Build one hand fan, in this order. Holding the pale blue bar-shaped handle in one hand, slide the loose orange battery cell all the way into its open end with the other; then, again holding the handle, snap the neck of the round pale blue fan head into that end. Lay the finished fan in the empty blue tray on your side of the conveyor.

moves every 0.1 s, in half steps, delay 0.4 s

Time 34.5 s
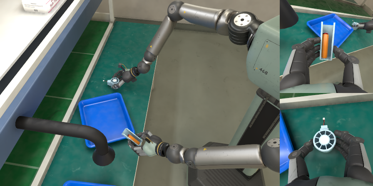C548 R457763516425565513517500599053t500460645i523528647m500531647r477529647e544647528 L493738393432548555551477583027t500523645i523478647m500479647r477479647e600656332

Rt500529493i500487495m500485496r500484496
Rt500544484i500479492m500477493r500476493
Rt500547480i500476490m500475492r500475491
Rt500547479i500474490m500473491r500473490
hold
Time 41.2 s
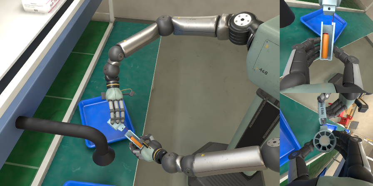C548 R470717407511558420524420445048t500463644i523523646m500529646r477527646e527653502 L496737389446551567562472573027t500523645i523478647m500479647r477479647e600656332

hold
hold
R507500499500502500500
R510502498
R515506496
R518508491e499500497
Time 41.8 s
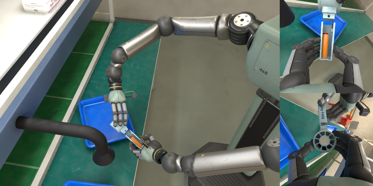C548 R473719405511558420524420445048t500463644i523523646m500529646r477527646e528654504 L496737389446551567563472573027t500523645i523478647m500479647r477479647e600656332

R519510489
R520510490 Lt500459476i500528488m500530485
R523512489501500498500
R526514488499500497500
R528516487
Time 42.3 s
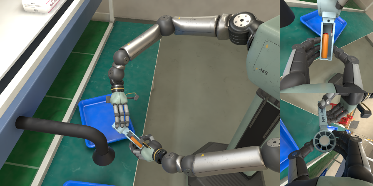C548 R475721404510558419524420445048t500463644i523523646m500529646r477527646e529655505 L496738389446551567562472573027t500523645i523478647m500479647r477479647e600656332

R531518486
R533520482500498496500 Lt500456472i500526489m500526489r500526489
R536522480
R541524480
R540522481500498496500
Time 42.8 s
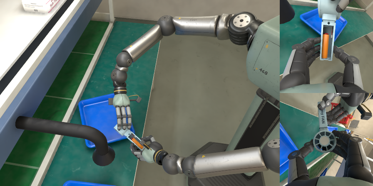C548 R477723403509558419524420445048t500463644i523523646m500529646r477527646e530655506 L497739388446552566562471573027t500524645i523479646m500479646r477479647e600656332

R537520482
hold
hold
R523512489
R514504493
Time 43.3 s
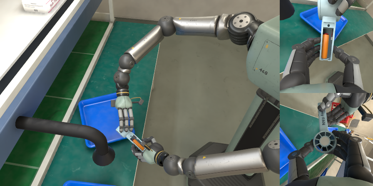C548 R480725401508558419523420445048t500464643i523523646m500529646r477527646e531657507 L498740387447553566562471573027t500523644i523479646m500479646r477479647e601656331

R508500497
R504496500
R498492504
R496490505
R496494503
hold
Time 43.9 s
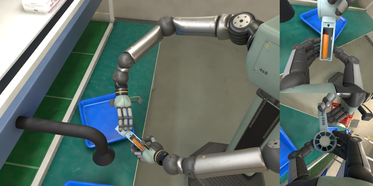C548 R478724402509558419523420445048t500464643i523523646m500529646r477527646e530656507 L497739388446552566562472573027t500523644i523479646m500479646r477479647e601656331

hold
hold
R501494503
R498492504
R496492503
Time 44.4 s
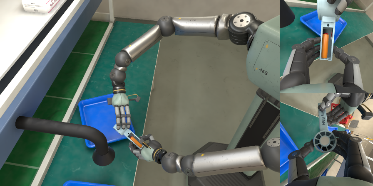C548 R476723403510558419522419445048t500464643i523523646m500529646r477527646e529656506 L496737389446551566562471573027t500523644i523478647m500479647r477479647e600656332

hold
hold
hold
Lt500475490i500514496m500514496r500514496
L506500496t500501500i500501500m500501500r500501500
Li500499500m500499500r500499500
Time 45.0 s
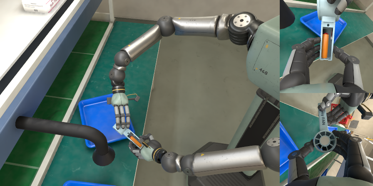C548 R476722404511558419522419445048t500464643i523523646m500529646r477527646e529655505 L495737389445551567562472573027t500524644i523478647m500478647r477479647e600656332

L510498494
L518490484t500499500i500499500m500499500r500499500
L526478473t500500499m500499500r500499500
L538466458t500503500i500495500m500495500r500495500
R504498502498500499500 L547460452t500508500i500492500m500491500r500490500
R499506511497506496500 L550462451t500511500i500489499m500489499r500488499
R496514522495516491500 L550466455t500513500i500488499m500488499r500488499
R489522532491524487500 L541472466t500511500i500490499m500490499r500490499
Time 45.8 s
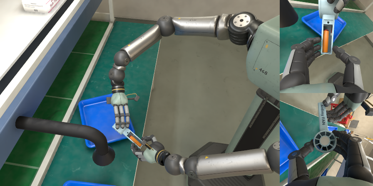C548 R475722404511558419522419445048t500464643i523523646m500529646r477527646e529655505 L499734385445551566562472573032t500526645i523476647m500476647r477477647e602653328

R484530539490528484500 L529480476t500507500m500494500r500494500
R478534545492534480500 L517490488i500497500
R479532543491538476500
R480530542491540476500
R482528538491542476500
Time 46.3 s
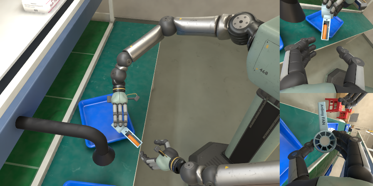C548 R473726409504553415509415447048t500464643i523523646m500529646r477527646e532657509 L511726374445551566562472573059t500539645i523462646m500462646r477462646e610641314

R484524534491542476500
R485520531492542479500
R487518527492544479500
R490516526492544479500e515504516
R491514524491544478500e514502513
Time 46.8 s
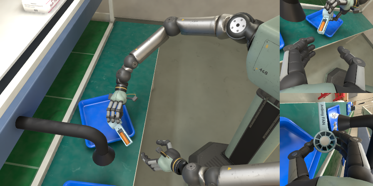C548 R466735421483548414472414458048t500464643i523523646m500529646r477527646e539663517 L512725373445551566562472573063t500541645i523460646m500460646r477460646e612640312

R491510523492542480500e511506510
R494508522491542482500e511506510
R495508520491544482500
R495508520491546482500
R496506518490544484500
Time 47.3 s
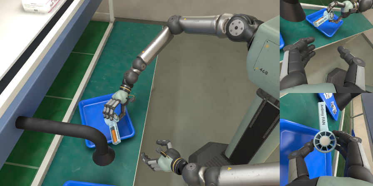C548 R461740428459548422441421482048t500464643i523523646m500529646r477527646e544664523 L512725373446551567562472573063t500541645i523460646m500460646r477460646e612640312

R497504516490544484500
R498502514492544485500
R498502514491544487500
R498500513489546486500
R500502513488546488500
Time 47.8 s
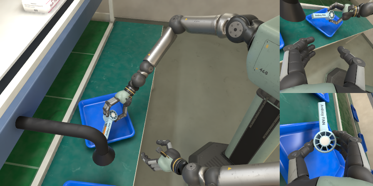C548 R459743434438550440429432516048t500464643i523523646m500529646r477527646e547665525 L512725373446551567562472573063t500541645i523460646m500460646r477460646e612640312

R500500513488544488500 L504498500
R500500513487544490500
R499496511485546489500e497528479
R502498510485546490500e498530477 L503498499
R500496509484546492500e500534476
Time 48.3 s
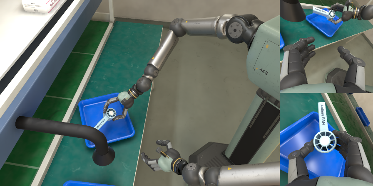C548 R457745439424555464435445552048t500464643i523523646m500529646r477527646e548669524 L512725372446551567562472573063t500541645i523460646m500460646r477460646e612640312

R504500511484544492500
R502498510482544491500
R503500508481544493500e518556467
R503502508480544495500e528568460
R504506511478542494500e534570456
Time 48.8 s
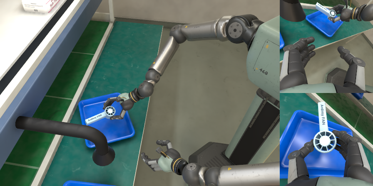C548 R457745443420559490460460583048t500464643i523523646m500529646r477527646e549676520 L512725372446551567562472573063t500541645i523460646m500460646r477460646e612640312

R504508511478542496500e531562453
R505514509477540498500e523552451
R506520507479538499500e517544450
R505524504481534498500e511534454
R504528502485528495500e504524460
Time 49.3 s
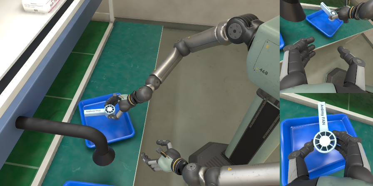C548 R457747446425565510496479598048t500464643i523523646m500529646r477527646e555691511 L512725372446551567562472573063t500541645i523460646m500460646r477460646e612640312

R501528503488520497500e505522462
R500526500493514497500e508520464
R503514499496508498500e504512473
R503500499e499504488
Re497500496
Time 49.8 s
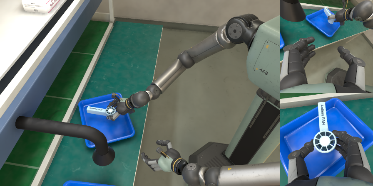C548 R458754448432571521526496596048t500464643i523523646m500529646r477527646e560703500 L512725372446551567562472573063t500541645i523460646m500460646r477460646e612640312

hold
hold
hold
hold
R500496500 L503500499
hold
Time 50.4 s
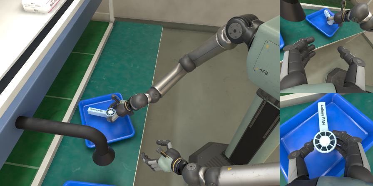C548 R458757448434572523531498595048t500464643i523523646m500529646r477527646e561705495 L512725372446551567562472573063t500541645i523460646m500460646r477460646e612640312

L503498499
hold
hold
hold
R503496499
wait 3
R503500499
R503506499
R503508499
R502508501
R502508501
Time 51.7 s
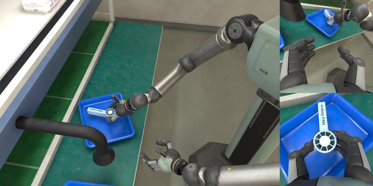C548 R458757448434572523531498595048t500464643i523523646m500529646r477527646e561705495 L512725372446551567562472573063t500541645i523460646m500460646r477460646e612640312

R504508500
R504508497
R503508499
R503508499
R504508500
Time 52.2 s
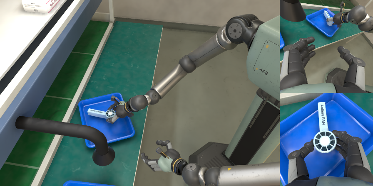C548 R457761448434572523531498595048t500464643i523523646m500529646r477527646e562706494 L512725372446551567562472573063t500541645i523460646m500460646r477460646e612640312

R503508499
R502496501
hold
R502496501
hold
